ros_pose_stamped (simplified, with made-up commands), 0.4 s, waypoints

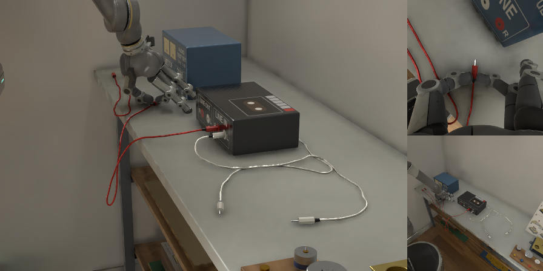R 552 162 11, 29 28 -91, 87 -48 13, 6, tips 0 -17 158, 30 104 173, 0 12 160, -30 104 172. Base. Camera 475 -1600 571, 11 93 -35, 99 -12 -1
pose: {position: {x: 0.5518, y: 0.1616, z: 0.0112}, orientation: {x: -0.838, y: -0.505, z: -0.201, w: 0.047}}
gripper: {position: 0.0063}
thumb: {thumb_x: 0.0000, thumb_y: -0.0174, thumb_z: 0.1579}
index: {index_x: 0.0303, index_y: 0.1043, index_z: 0.1726}
middle: {middle_x: 0.0000, middle_y: 0.0122, middle_z: 0.1598}
ring: {ring_x: -0.0303, ring_y: 0.1039, ring_z: 0.1720}
base: {forward: 0.0000, left: 0.0000, turn_left: 0.000}

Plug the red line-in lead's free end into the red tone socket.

pose: {position: {x: 0.5525, y: 0.1605, z: 0.0076}, orientation: {x: -0.842, y: -0.500, z: -0.197, w: 0.056}}
gripper: {position: 0.0203}
thumb: {thumb_x: 0.0000, thumb_y: -0.0233, thumb_z: 0.1579}
index: {index_x: 0.0303, index_y: 0.1167, index_z: 0.1638}
middle: {middle_x: 0.0000, middle_y: 0.0204, middle_z: 0.1598}
ring: {ring_x: -0.0303, ring_y: 0.1169, ring_z: 0.1637}
base: {forward: 0.0000, left: 0.0000, turn_left: -0.001}
